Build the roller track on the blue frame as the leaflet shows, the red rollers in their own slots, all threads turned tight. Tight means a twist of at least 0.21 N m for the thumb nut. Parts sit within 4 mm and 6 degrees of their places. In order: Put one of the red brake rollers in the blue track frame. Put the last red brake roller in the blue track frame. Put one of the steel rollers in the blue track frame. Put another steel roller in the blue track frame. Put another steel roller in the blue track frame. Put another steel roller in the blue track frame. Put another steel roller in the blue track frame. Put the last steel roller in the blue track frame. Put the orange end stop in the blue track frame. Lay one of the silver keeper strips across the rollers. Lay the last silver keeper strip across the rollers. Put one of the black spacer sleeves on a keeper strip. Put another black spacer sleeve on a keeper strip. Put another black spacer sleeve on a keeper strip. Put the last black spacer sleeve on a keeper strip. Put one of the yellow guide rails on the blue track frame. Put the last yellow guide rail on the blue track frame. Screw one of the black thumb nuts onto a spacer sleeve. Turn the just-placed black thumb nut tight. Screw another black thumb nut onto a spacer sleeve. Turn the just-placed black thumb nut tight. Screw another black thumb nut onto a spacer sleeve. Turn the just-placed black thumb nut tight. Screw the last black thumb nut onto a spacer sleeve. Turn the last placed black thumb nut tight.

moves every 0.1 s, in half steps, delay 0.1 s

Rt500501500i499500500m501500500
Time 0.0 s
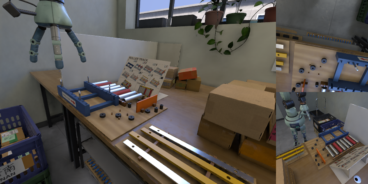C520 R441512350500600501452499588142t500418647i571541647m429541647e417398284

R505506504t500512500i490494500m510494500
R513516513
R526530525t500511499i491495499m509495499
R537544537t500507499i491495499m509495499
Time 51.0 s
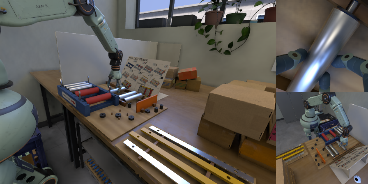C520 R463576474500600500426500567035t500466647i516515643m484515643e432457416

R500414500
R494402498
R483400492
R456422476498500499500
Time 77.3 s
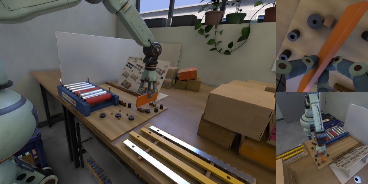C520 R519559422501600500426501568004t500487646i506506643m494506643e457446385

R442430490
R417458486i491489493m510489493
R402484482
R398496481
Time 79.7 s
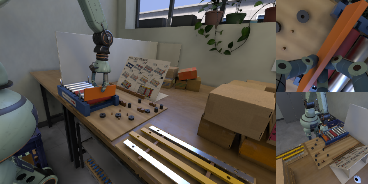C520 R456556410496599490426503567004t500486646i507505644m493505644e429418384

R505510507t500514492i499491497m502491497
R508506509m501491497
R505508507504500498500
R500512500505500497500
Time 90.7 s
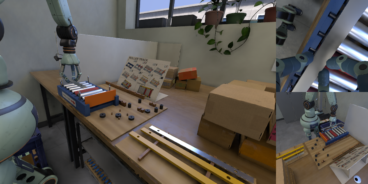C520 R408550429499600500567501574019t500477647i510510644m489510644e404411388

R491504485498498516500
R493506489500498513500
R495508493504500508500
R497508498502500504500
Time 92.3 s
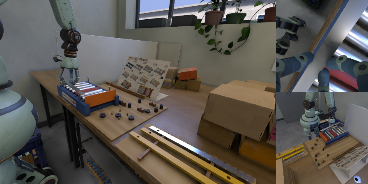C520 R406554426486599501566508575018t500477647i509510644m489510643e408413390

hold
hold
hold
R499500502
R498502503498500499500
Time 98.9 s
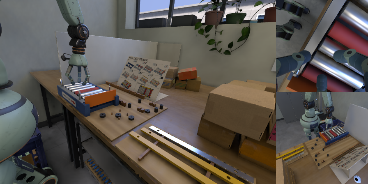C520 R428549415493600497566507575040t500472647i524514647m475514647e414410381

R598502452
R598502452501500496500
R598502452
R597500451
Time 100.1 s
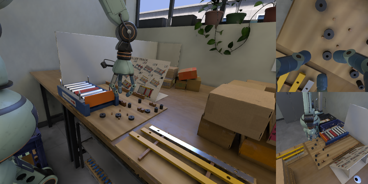C520 R488549385496600499565503576040t500472647i524514647m476514647e440417368

R595500453500500497500
R595500453500500497500
R595502453501498496500
R595508453
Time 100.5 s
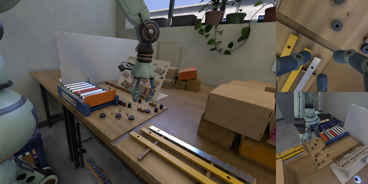C520 R512549373498600500565501576040t500472647i524514647m476514647e453426361

R591516455
R571538464500500497500
R547556476
R524554488
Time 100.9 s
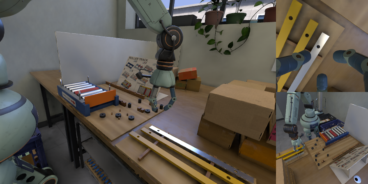C520 R528557365499600500565501576040t500472647i524514647m476514647e463437357

R507540498
R499520502
R499506502
hold
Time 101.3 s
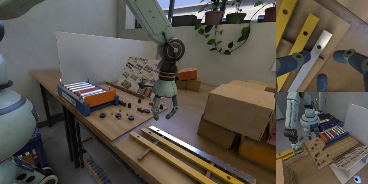C520 R529562364499600500565501576040t500472647i524514647m476514647e466441357

R500500500501500498500
hold
hold
R512504491
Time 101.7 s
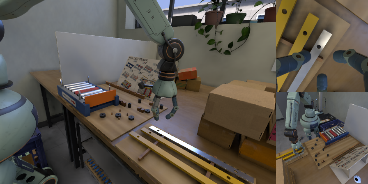C520 R529562364500600500565500576040t500472647i524514647m476514647e466440357

R525510481
R540520465
R555526452
R567530443
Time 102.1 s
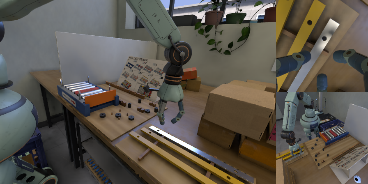C520 R537566357500600500565500576040t500472647i524514647m476514647e471448353

R571530441
R570534443
R562534447
R545532462
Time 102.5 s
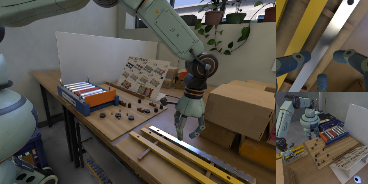C520 R552573345499600500565500576040t500472647i524514647m476514647e478465345

R527530478
R513530490
R504526498t500505500i496497500m505497500
R500516500498502499500
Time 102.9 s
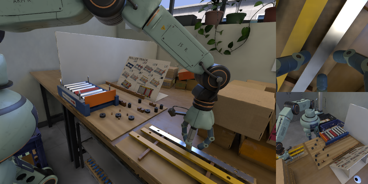C520 R555579342500600500565500576038t500473647i523514647m476514647e480473343

Rt500505500i496497500m505497500
R498500499500500500500t500499500i495497500m505497500
Rt500502499i498499499m503498499
R500500500t500506498i494496497m506496497
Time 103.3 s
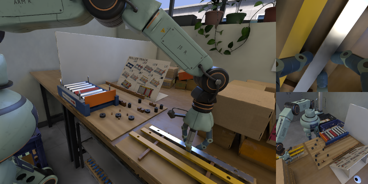C520 R555580342500600500565500576030t500475647i519511647m481511647e480473343

Rt500511496i491494495m509494495
Rt500512496i491493495m510493495
R500500500m508492496
R500498500t500512495i495493497m505492497
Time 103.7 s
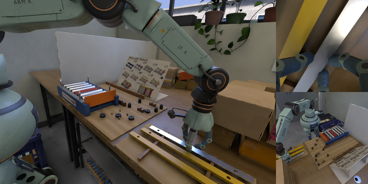C520 R555580342500600500565500576022t500477646i514510645m487511645e480474343

R500484500t500511496i496492498m503492498
R500466500i497492498
R500442500m502491497
R500424500
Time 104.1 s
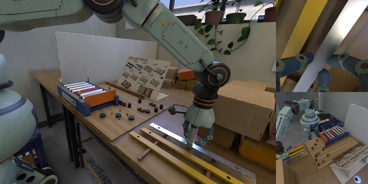C520 R555573342500600500565500576022t500477647i514510645m487510645e479468344

R499414502
R495414506i493495496m507494496
R481420521
R466432537
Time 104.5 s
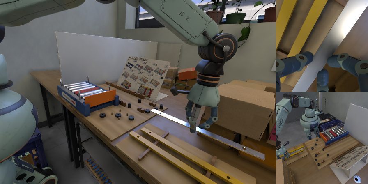C520 R554555344500600500565500576020t500477647i512510644m488510645e475455345

R447454555
R434478568
R428492573
R427498575
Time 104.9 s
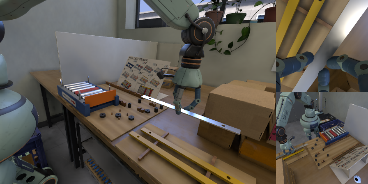C520 R540548358500600500565500576019t500477647i511510644m489510644e466440353

R427500575
R427498575
R427498575
R429500574500502500500
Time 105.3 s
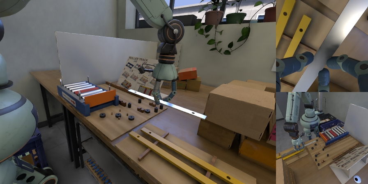C520 R524548374500600500565500576019t500477647i511510644m489510644e458431361

R429500574
R427498575
R427498575
R427500575
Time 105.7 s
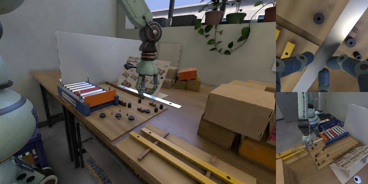C520 R508548391501600500566500575019t500477647i511510644m489510644e449425369

R428500576
R428498576
R427500575
R427500575
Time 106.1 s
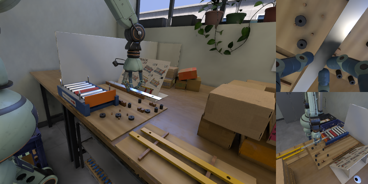C520 R492548407501600500566500575019t500477647i511510644m489510644e441422377

R428500573500502503500
R428500576
R428500576
R428498576500500500500
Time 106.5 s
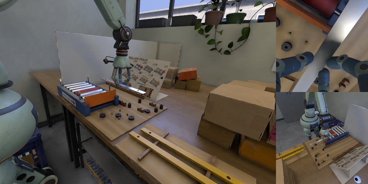C520 R479548422500600500567500575019t500477647i511510644m489510644e436422382

R428498573
R428500573
R428500576
R428500576
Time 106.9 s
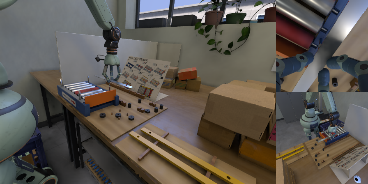C520 R461548440500600499567500574019t500477647i511510644m489510644e427422392

R428500573502502501500
R431500573
R433500570
R439502562
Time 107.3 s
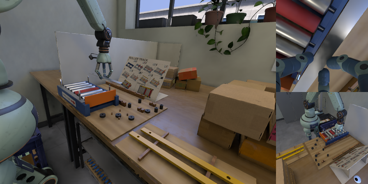C520 R445548456500600499567501574019t500477647i511510644m489510644e420425400

R458506544
R477510523
R491508508
hold
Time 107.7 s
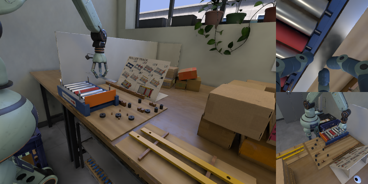C520 R439550463500600500567500574019t500477647i511510644m489510644e417428404

R500500500
hold
hold
R498502493499500504500
R494504485500500510500
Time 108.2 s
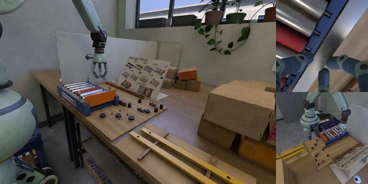C520 R439550462498600500567501574019t500477647i511510644m489510644e417428404

R495506484500500513500
R497508488501500511500
R499508494
R498506499500498503500
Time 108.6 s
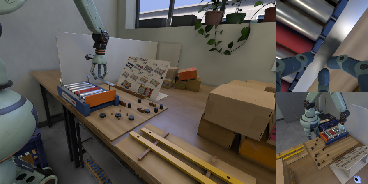C520 R438552460491600500567506574019t500477647i511510644m489510644e419428403

R499506502500498503500
R499504504
R496502505
R495502503
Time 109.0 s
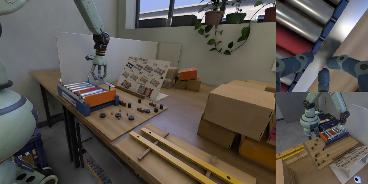C520 R437553460490599500566506575019t500477647i510510643m489510644e420429404

R496504499502500501500
R498502496
R502502497
R504502498
